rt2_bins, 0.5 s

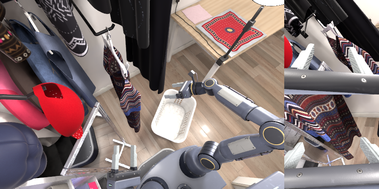R 453 -231 1097, 60 55 -58, 40 -84 -37, 110. L 289 144 1304, 84 -54 12, -30 -63 -71, 67. Camera 204 122 1881, 37 -23 -90, -54 -84 -1

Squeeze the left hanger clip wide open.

0 128 128 128 128 128 128 0 165 84 144 86 122 158 100
